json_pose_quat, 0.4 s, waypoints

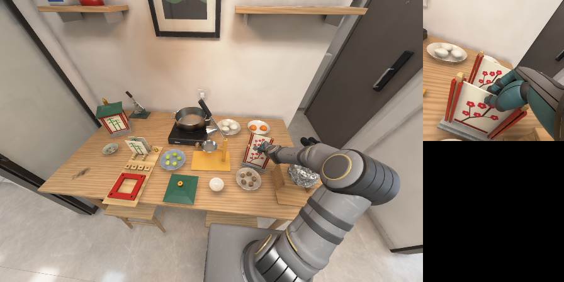R 567 -53 171, 27 29 -92, 89 -43 13, 0, tips 13 35 103, 20 42 106, 6 44 105. Base. Head 6 46. Camera 20 166 788, 69 7 -72, 10 -100 0
{"arm": {"position": [0.567, -0.053, 0.171], "rotation": [0.048, -0.822, -0.532, -0.195], "gripper": 0.000, "thumb": [0.013, 0.035, 0.103], "index": [0.020, 0.042, 0.106], "middle": [0.006, 0.044, 0.105]}, "base": [0.000, 0.000, 0.000], "head": [0.099, 0.800]}

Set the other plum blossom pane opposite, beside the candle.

{"arm": {"position": [0.566, -0.053, 0.168], "thumb": [0.012, 0.034, 0.104]}}
